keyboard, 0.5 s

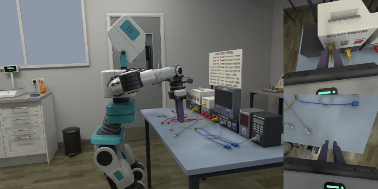R 195 301 1009, 11 99 2, 21 0 -98, 18. L 427 314 1750, 69 71 12, 17 -1 -99, 15. Base. Camera 444, -1 15 99, 100 5 0

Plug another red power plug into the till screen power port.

L> a15 r15 s2 z10
